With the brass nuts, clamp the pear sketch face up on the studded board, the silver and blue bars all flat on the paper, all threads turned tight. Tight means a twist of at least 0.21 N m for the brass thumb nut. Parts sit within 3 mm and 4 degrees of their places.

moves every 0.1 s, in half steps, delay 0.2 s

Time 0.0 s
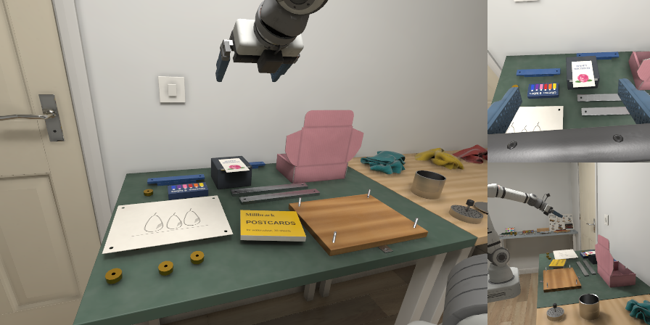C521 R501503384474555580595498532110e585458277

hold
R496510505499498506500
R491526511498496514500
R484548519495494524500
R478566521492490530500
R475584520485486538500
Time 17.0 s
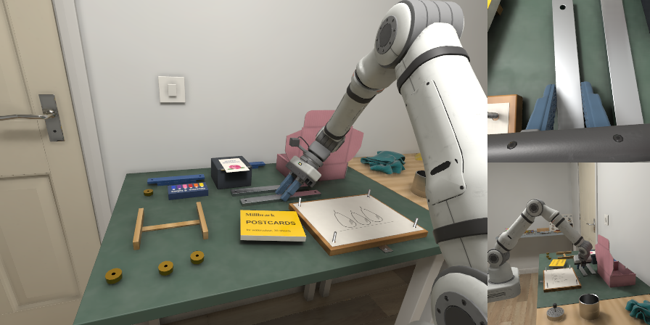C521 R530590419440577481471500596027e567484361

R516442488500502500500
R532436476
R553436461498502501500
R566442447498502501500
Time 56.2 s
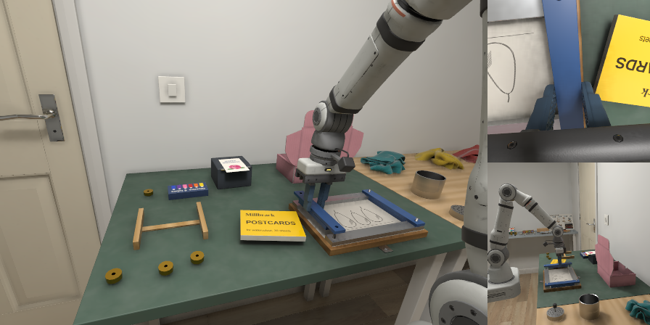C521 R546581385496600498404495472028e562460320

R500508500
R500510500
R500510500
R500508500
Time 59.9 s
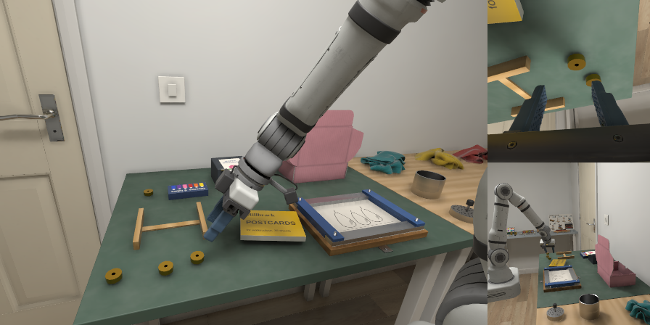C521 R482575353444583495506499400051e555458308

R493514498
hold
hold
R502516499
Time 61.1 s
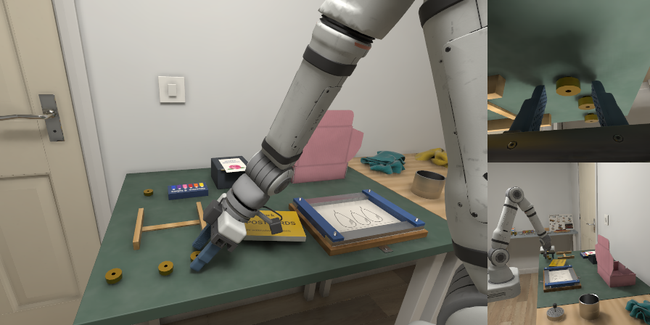C521 R477590350440580493512500401051e543463320

R502500499500500500460
R500500500500500500460
R500500500500500500460
hold
R500500500500500500460
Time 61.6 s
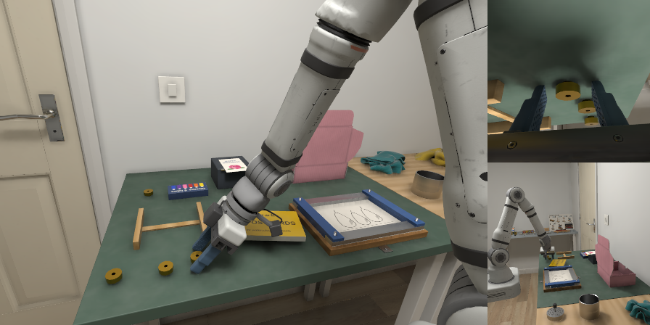C521 R477591350440580493512500401050e542463320

hold
hold
hold
hold
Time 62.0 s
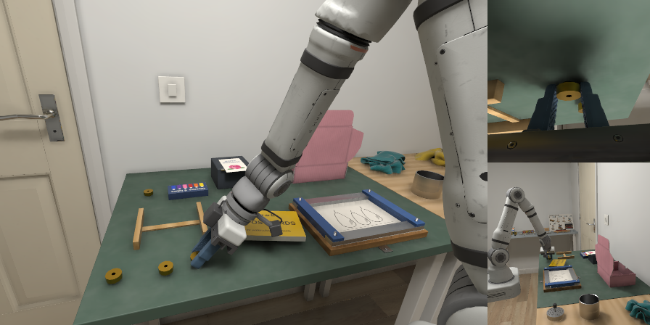C521 R477591350440580493512500401025e542463320

hold
R500480500
R507462500500498500500
R532454504497496500500
R561458510497496500500
R588466512497494500500
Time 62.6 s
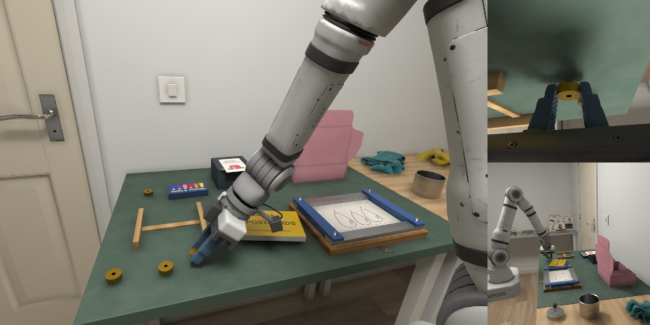C521 R477587350440580493513500401025e545462318

R603470512497490500500
R609476517497490500500
R613480522499490498500
R613484522499492498500
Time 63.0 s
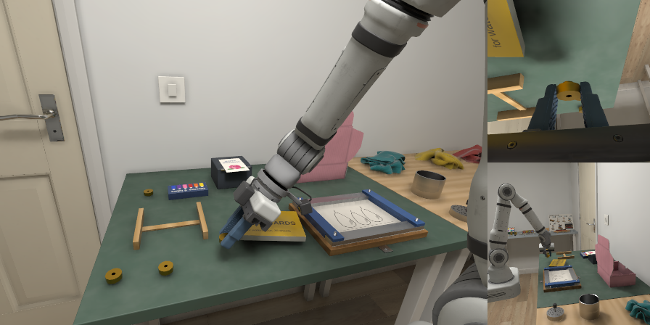C521 R494579352441580488517498402025e557458311

R613488522499492498500
R613490522500492500500
R614490524502492499500
R613490522502490499500
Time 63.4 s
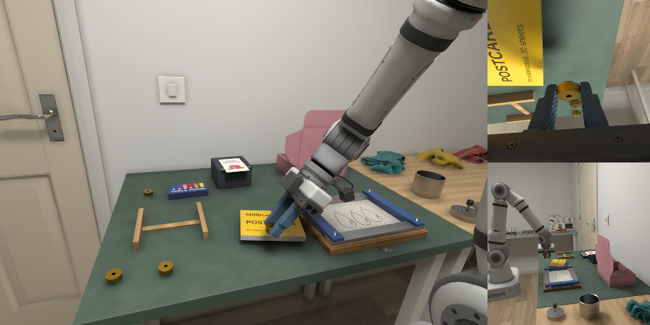C521 R518576356442580484523497403025e564457309

R607492521503490500500
R593498519503490500500
R575504515503492500500
R546518509502494499500
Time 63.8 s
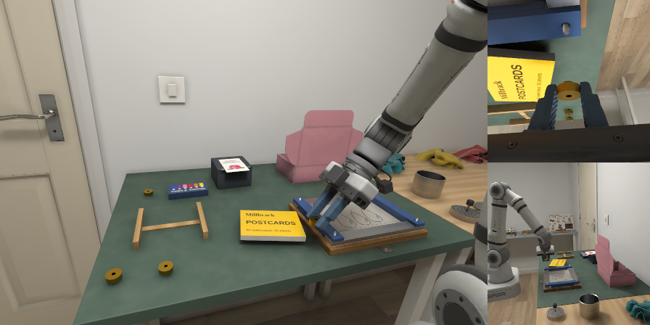C521 R541574361442580481529499404025e570457311

R521526505
R505520504
hold
R500500500
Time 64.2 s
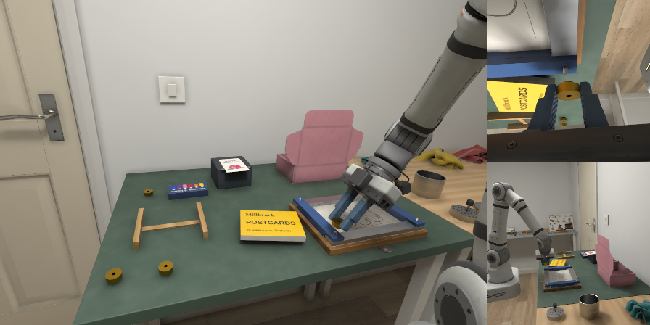C521 R552577363443580480533500406025e573459316

hold
hold
R497502500
R494506502
hold
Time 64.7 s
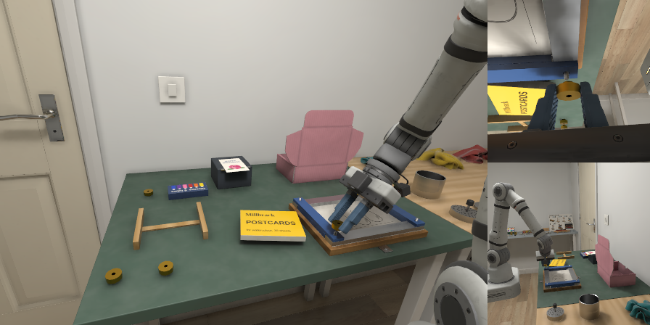C521 R552577363443580480533500406025e573459317

hold
R502502499
R500506500
R500508500
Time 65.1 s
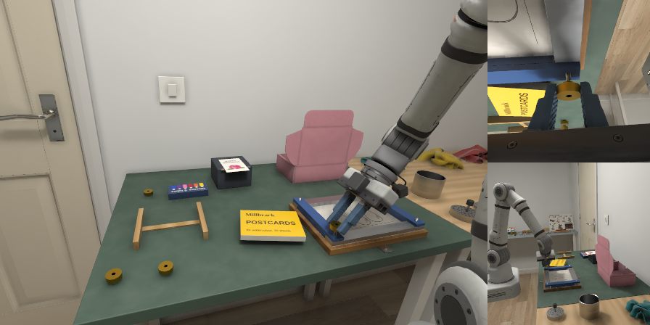C521 R551578363443580480533500406025e573459318

R500508500
R500506500
R500506500
hold
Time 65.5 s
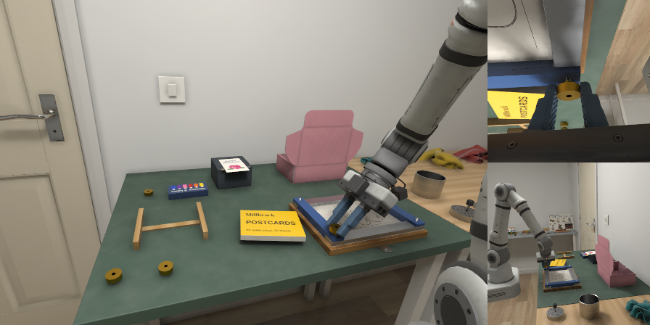C521 R551580363443580480533500406025e574460320

hold
hold
R500500500
hold
hold
hold
R500500500500500500515
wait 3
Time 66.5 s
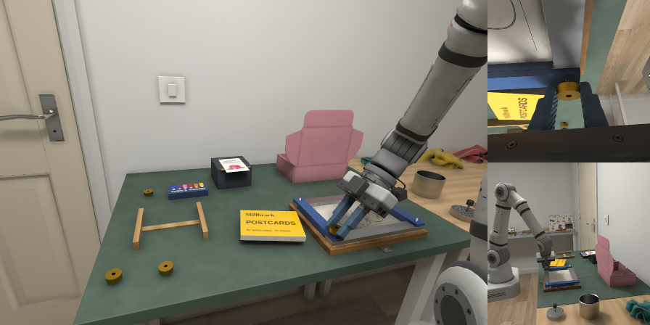C521 R551580363443580480533500406025e574460320

hold
hold
R500500500500500497500
R500502500504500492500
R500504500508500484500
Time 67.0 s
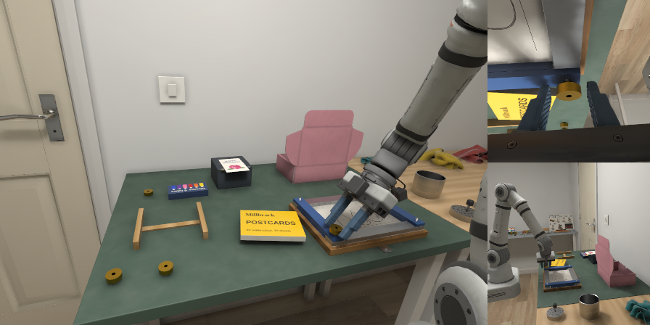C521 R551580363443580480533500406040e574460320

R500504500510500476500
R501502502510500470500
R503502500513500463500
R503502500513500461500
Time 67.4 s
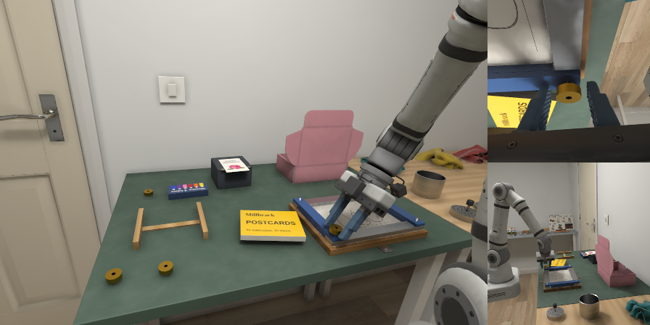C521 R551581363452586483533500406040e571458315

R501502502515500462500
R502502503514500465500
R503500500512500469500
R501498502508500474500
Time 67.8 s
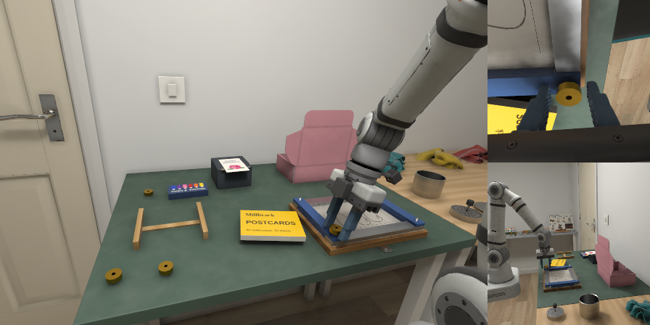C521 R552582363478597492533500406040e568457306

R501500502506500481500
R501500502505500486500
hold
hold
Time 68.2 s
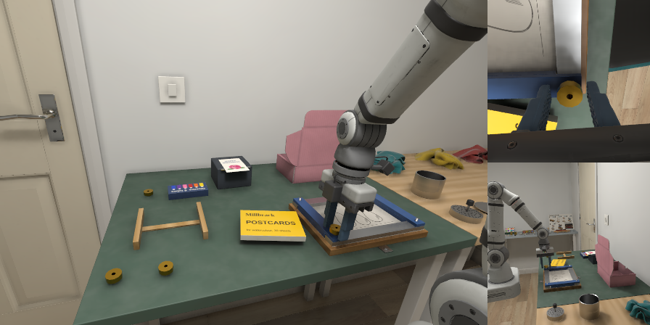C521 R552582363497600499534500406040e566456302

hold
R502500499500500500476
R504500499500504500500
R503500500500520500500
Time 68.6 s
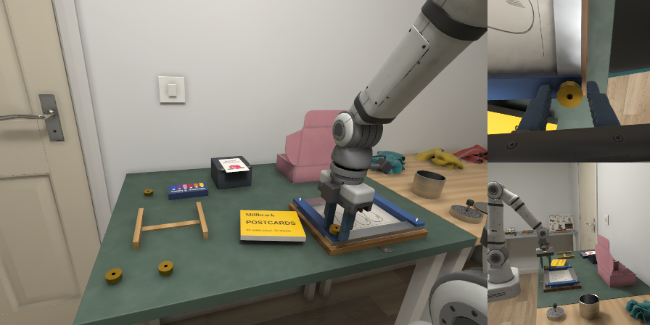C521 R553582363500600500534500406040e566456301

R500500500500542500500
R500500500501572502500
R500500500501594502500
R500500500500602503500
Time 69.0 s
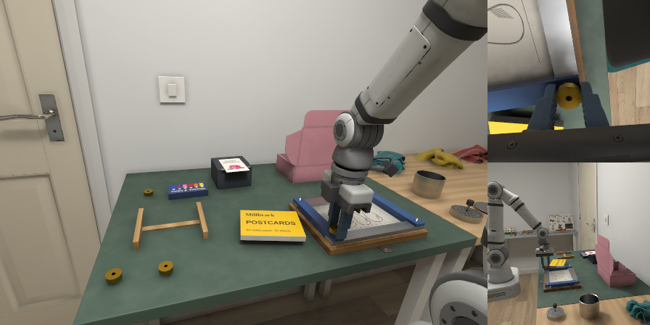C521 R553582363501600500513500401025e566456301

R500500503500604503500
R500498503500604500500
R500498503500604500500
R501498504501604502500
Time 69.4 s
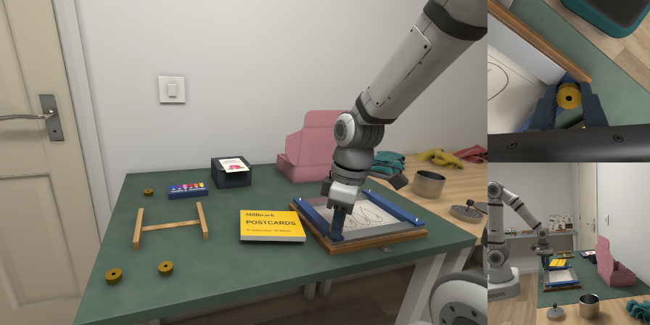C521 R553582363500600500442500418025e566456301

R501498504501606502500
R501498504501606502500
R501498504501604502500
R504498505501604502500
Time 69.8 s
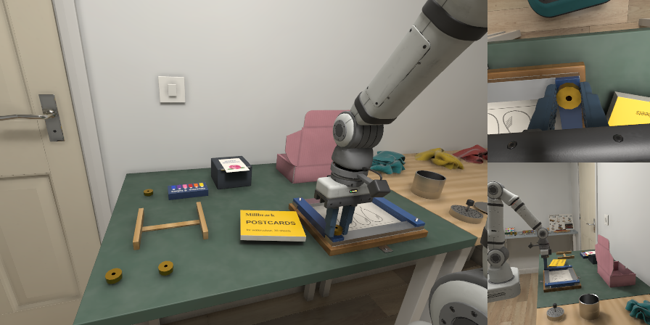C521 R553582363501600500402500481025e566456301

R504498505501604502500
R504498505501604502500
R504498505501604502500
R505498504503606500500
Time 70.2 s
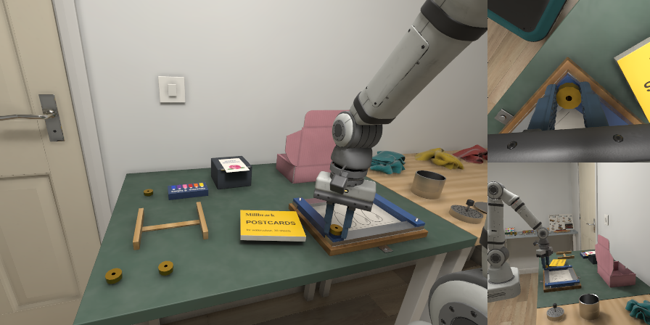C521 R552582363500600499416501554025e566456302

R505498504503606500500
R505498504503604500500
R507498502503604500500
R507498502503604500500
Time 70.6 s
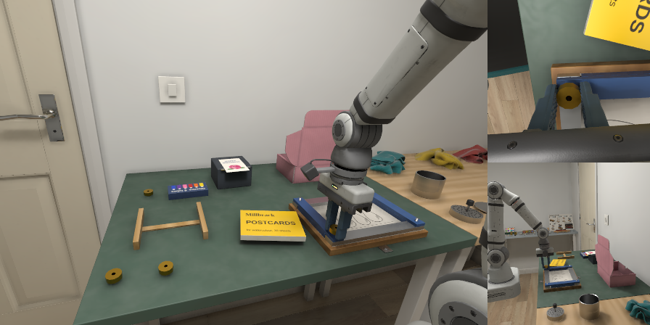C521 R552582363500600499477501597025e566456302

R507498502502604499500
R506498501500604500500
R506498501500602500500
R506498501500584500500
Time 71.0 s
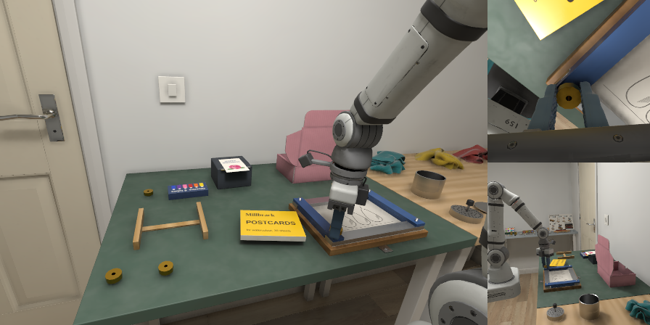C521 R552582363500600500550501587025e566456302

R504498499500562500500
R504498499500534500500
R504498499500512500500
R504498499500502500500
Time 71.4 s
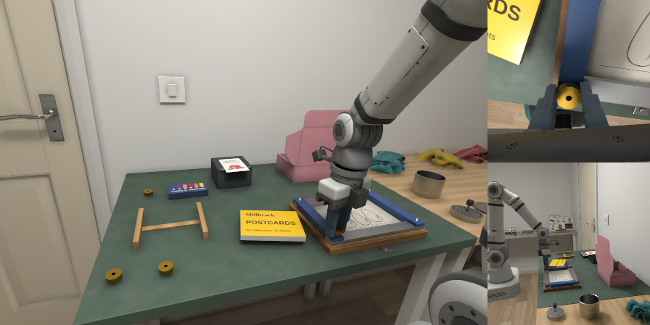C521 R552582364500600500588500547025e566456302

hold
R502500499
hold
hold
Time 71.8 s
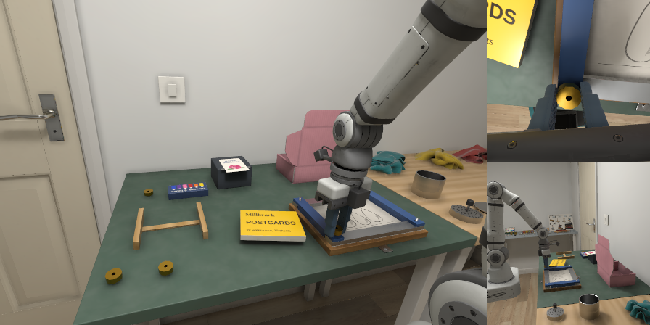C521 R552582364500600500589500545025e566456302

hold
R500500500500500500500
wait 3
R500500500500496500511
R502498499500478500500
R504498499500454500500
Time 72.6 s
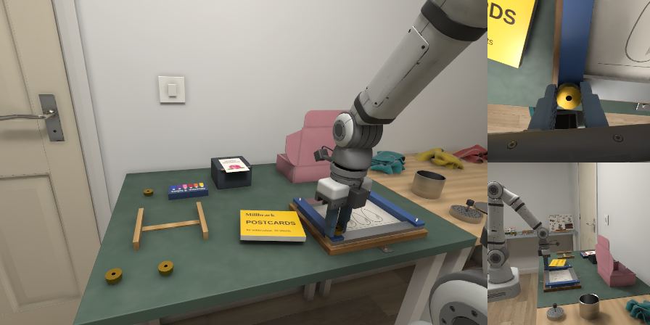C521 R552582364500600500589500545025e566456302

R504498499502424499500
R502498499502400499500
R500500500499390498500
R500500500499386498500
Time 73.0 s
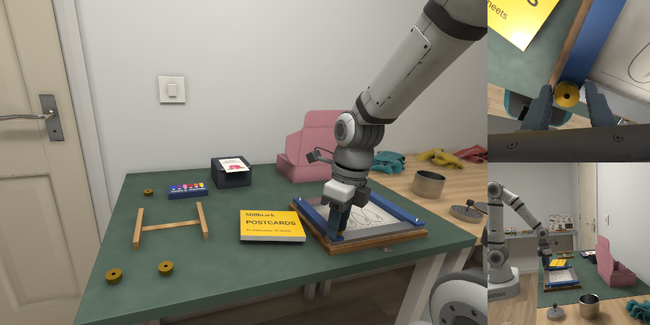C521 R553582363500600500564500577036e566456301

R500500500500386500500
R500500500500386500500
R500500500500386500500
R500500500500386500500
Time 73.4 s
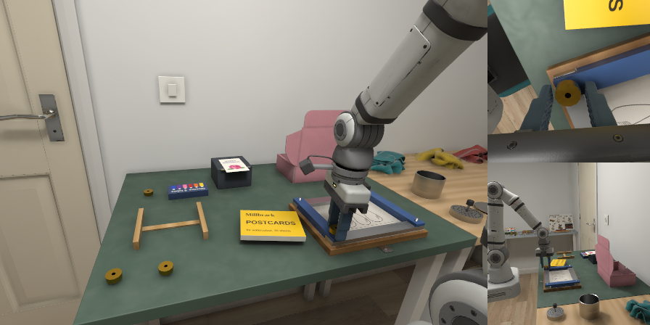C521 R553582363500600500486500599036e566456301

R502498499502386499500
R500500500500386497500
R500500500499386498500
R500500500500388500500
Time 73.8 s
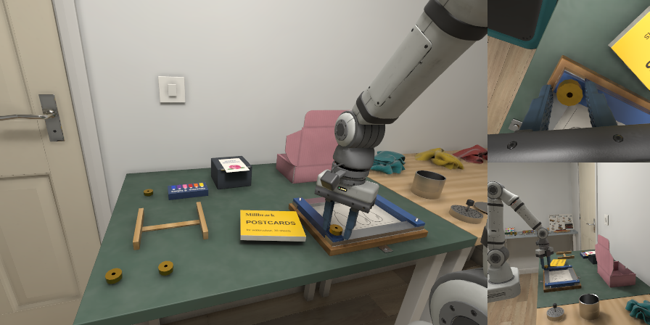C521 R553582363500600500417500556036e566456301

R500500500500388500500
R500500500502386499500
R500500500500386497500
R500498500499386498500
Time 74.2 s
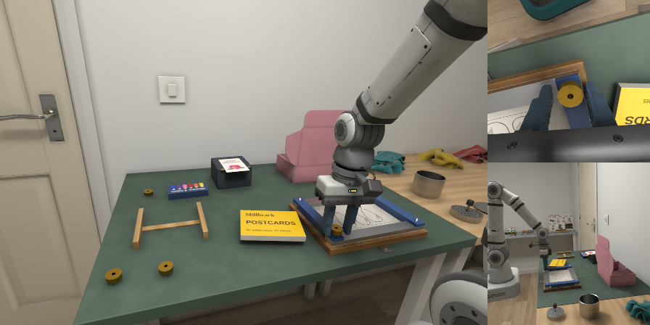C521 R553582363500600500403500477036e566456301

R500498500500386500500
R500500500500386500500
R500500500502386499500
R500500500502386499500
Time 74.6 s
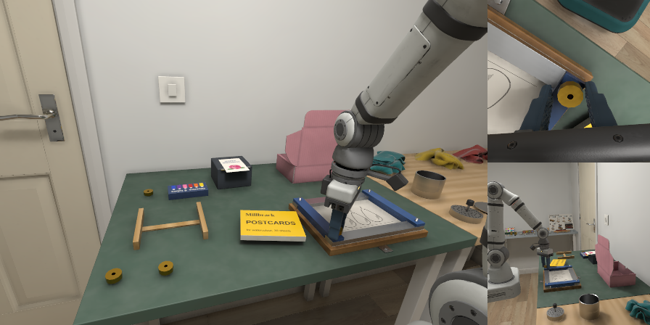C521 R553582363500600500451500413036e566456301

R500500500499386498500
R500500500499386498500
R500500500500386500500
R500500500500386500500
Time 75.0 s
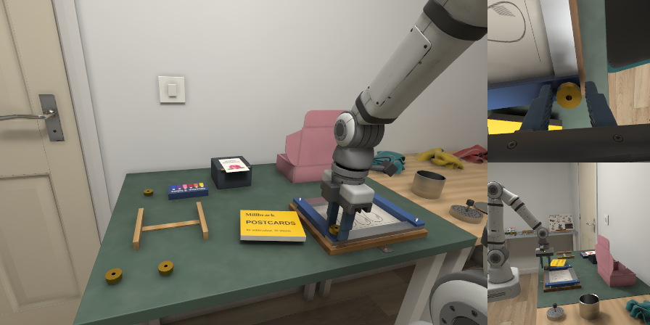C521 R553582363500600500532500405036e566456301

R500500500502386499500
R500500500502390499500
R500498500500412500500
R500498500500440500480
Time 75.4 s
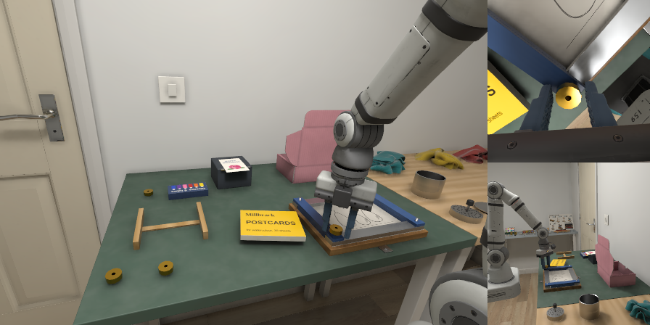C521 R553582363500600500592500460036e566456301

R500500500500486500500
R502500499500532500500
R500500500500574500500
R501500502500600500500
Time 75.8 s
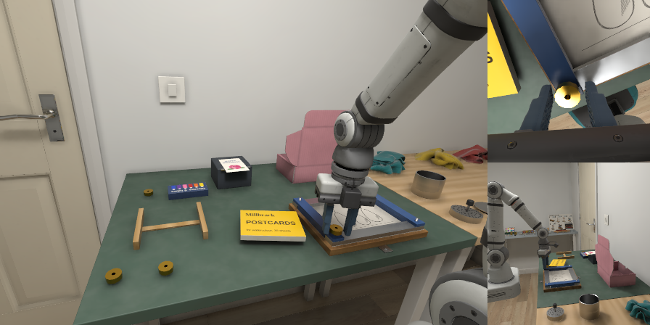C521 R553582363500600500599500488032e566456301

R504500502500612500500
R504500502500616500500
R504500502500616500500
R504500502501614502500
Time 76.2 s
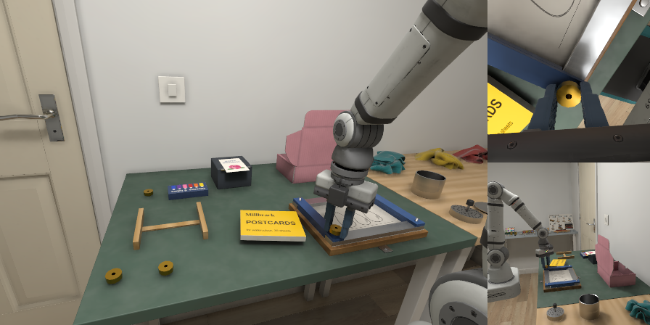C521 R553582363500600500567500426025e566456301

R504500502501614502500
R504500502501616502500
R504500502500616500500
R504500502500616500500
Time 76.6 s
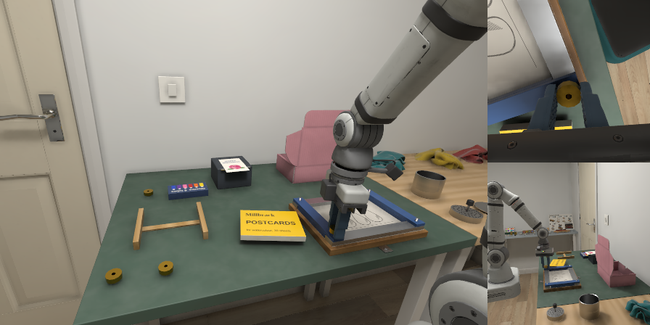C521 R553582363500600500490500400025e566456301

R504500502501616502500
R504500502501616502500
R504500502501614502500
R504500502500614500500
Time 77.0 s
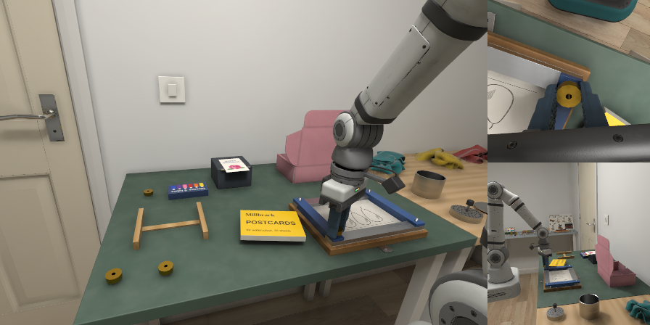C521 R553582363500600500419500441025e566456301

R504500502500616500500
R504498502501616502500
R504498502501616502500
R504498502501614502500
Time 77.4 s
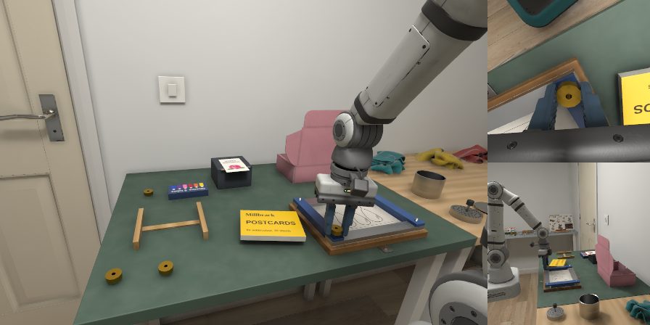C521 R553582363500600500402500520025e566456301

R504498502501614502500
R504498502501616502500
R504498502501616502500
R504498502501616502500
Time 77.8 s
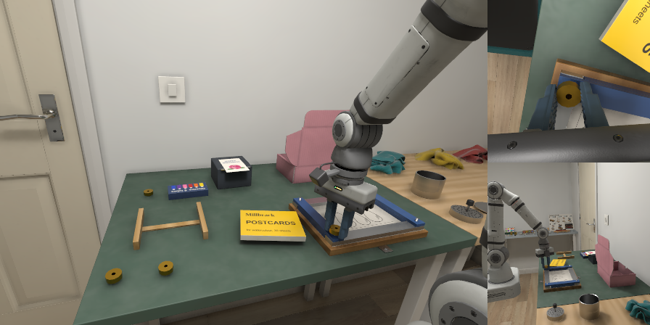C521 R553582363501600500449501586025e566456301

R504498502501616502500
R504498502501616502500
R504498502501614502500
R504498502500610500500
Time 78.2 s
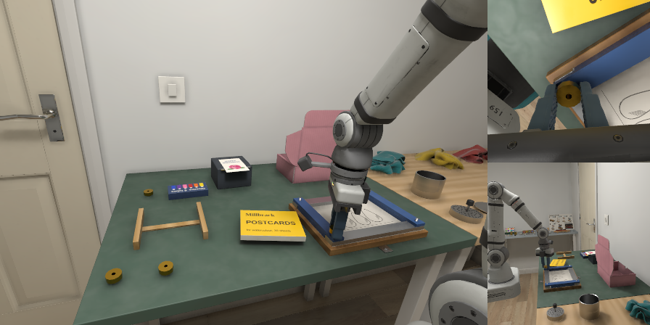C521 R553582363500600499530501595025e566456302

R504498502500592500500
R504498502502566499500
R504498502502536499500
hold
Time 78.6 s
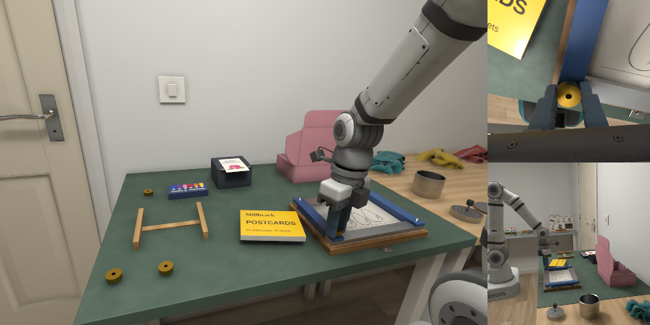C521 R553582363500600500585500552025e566456302

hold
hold
R500500500500500500500
hold
hold
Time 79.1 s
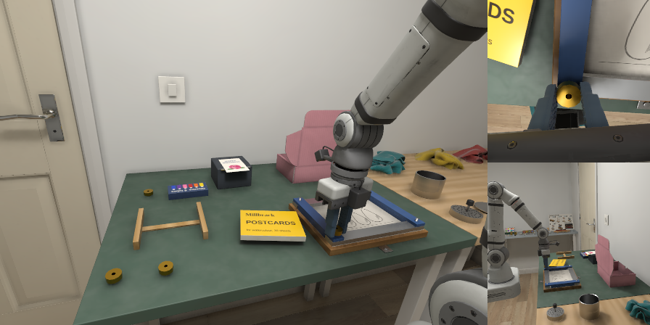C521 R553582363500600500590500543025e566456301

hold
R503498500500478500511
R503498500502454499500
R504498502502424499500
R501500502500400500500
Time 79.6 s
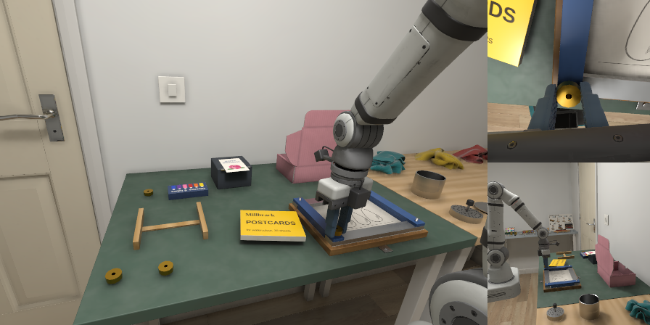C521 R553582363500600500588500548025e566456301

R500500500499388498500
R500500500499386498500
R500498500500386500500
R500500500500386500500
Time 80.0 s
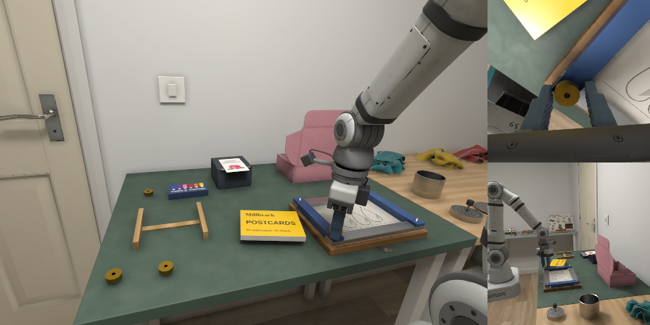C521 R553582363500600500539500592036e566456301

R500500500500386500500
R500500500500386500500
R500500500500388500500
R500500500502388499500
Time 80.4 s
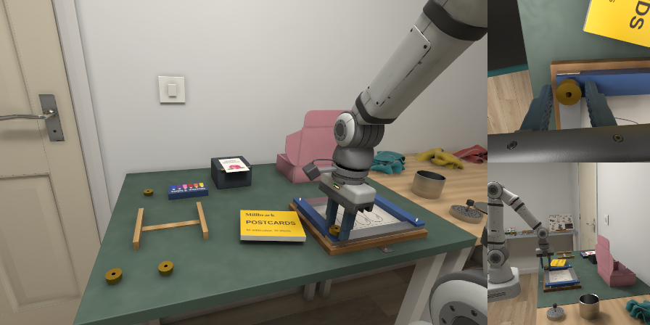C521 R553582363500600500458500591036e566456301

R500500500502386499500
R500500500499386498500
R500498500499386498500
R500498500500386500500
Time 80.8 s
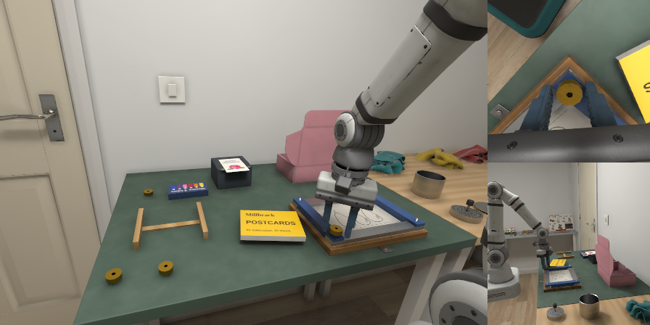C521 R553582363500600500405500531036e566456301

R500500500502386499500
R500500500502386499500
R500500500499386498500
R500500500499386498500
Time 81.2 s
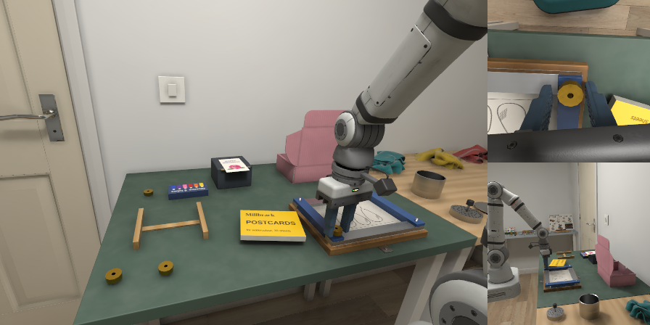C521 R553582363500600500413500450036e566456301

R500500500500386500500
R500500500500386500500
R502500499502386499500
R500500500502386499500
